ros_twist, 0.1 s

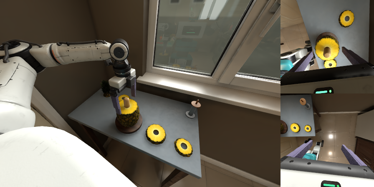R 402 -282 413, 0 0 -100, 0 -100 0, 128. L 395 291 173, 0 0 -100, 100 9 0, 128. Base. Head 33 40. Camera 142 46 524, 65 41 -64, 54 -84 0

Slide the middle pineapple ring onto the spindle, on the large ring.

right_twist: {linear: {x: 0.000, y: 0.000, z: 0.000}, angular: {x: 0.00, y: 0.00, z: 0.00}}
right_gripper: {position: 0.128}
left_twist: {linear: {x: -0.001, y: 0.000, z: 0.119}, angular: {x: 0.00, y: 0.00, z: 0.00}}
left_gripper: {position: 0.128}
cmd_vel: {linear: {x: 0.000, y: 0.000}, angular: {z: 0.00}}
head: {pan: 0.00, tilt: 0.00}
